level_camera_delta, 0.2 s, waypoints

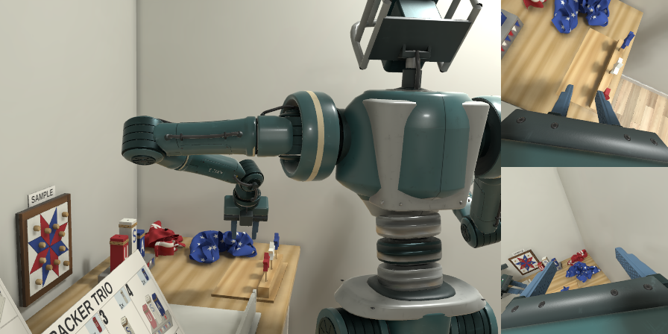R 359 216 1661, -91 7 41, 42 10 90, 110. L -4 410 1366, -3 86 52, 100 1 4, 42. Base. Camera 582, 1 17 99, 100 -3 0

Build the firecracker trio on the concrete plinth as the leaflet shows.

L534510484499516500500 B500500500
